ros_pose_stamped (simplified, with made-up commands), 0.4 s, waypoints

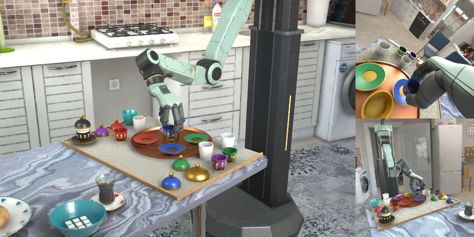R 595 222 107, 3 1 -100, -7 100 1, 46, tips 20 24 148, 31 89 150, 8 89 150, -14 51 67. Base. Camera 1379 1518 671, -50 -80 -33, -85 53 0
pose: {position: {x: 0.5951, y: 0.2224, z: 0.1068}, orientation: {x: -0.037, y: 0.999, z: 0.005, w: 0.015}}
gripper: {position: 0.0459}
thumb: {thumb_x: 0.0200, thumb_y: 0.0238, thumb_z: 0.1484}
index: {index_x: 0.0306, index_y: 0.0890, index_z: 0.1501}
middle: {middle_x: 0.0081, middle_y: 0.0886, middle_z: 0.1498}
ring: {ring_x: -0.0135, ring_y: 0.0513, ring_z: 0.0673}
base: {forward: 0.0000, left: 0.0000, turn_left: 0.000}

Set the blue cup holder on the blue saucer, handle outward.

pose: {position: {x: 0.5991, y: 0.2343, z: 0.0727}, orientation: {x: -0.124, y: 0.992, z: 0.009, w: 0.022}}
gripper: {position: 0.0316}
thumb: {thumb_x: 0.0198, thumb_y: 0.0330, thumb_z: 0.1477}
index: {index_x: 0.0297, index_y: 0.0835, index_z: 0.1490}
middle: {middle_x: 0.0081, middle_y: 0.0842, middle_z: 0.1487}
ring: {ring_x: -0.0135, ring_y: 0.0513, ring_z: 0.0672}
base: {forward: -0.0004, left: 0.0000, turn_left: 0.000}
